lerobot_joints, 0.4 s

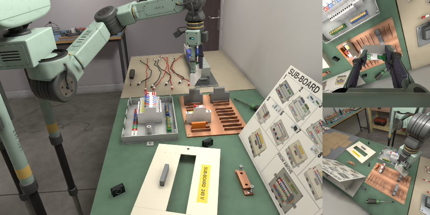R joints -66 114 82 87 -113 -99 1, 727 167 188, 1 1 -100, 43 90 1, 44. Torso joints 615. Base. Camera 587 -812 527, -1 88 -47, 100 -3 -6
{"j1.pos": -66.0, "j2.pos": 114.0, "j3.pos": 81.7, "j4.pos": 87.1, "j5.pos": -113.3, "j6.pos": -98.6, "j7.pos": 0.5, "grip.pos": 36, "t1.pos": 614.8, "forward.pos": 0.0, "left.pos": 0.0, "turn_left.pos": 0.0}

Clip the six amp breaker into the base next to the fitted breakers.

{"j1.pos": -73.6, "j2.pos": 114.4, "j3.pos": 73.3, "j4.pos": 105.0, "j5.pos": -118.3, "j6.pos": -98.5, "j7.pos": -58.8, "grip.pos": 29, "t1.pos": 615.0, "forward.pos": 0.0, "left.pos": 0.0, "turn_left.pos": 0.0}
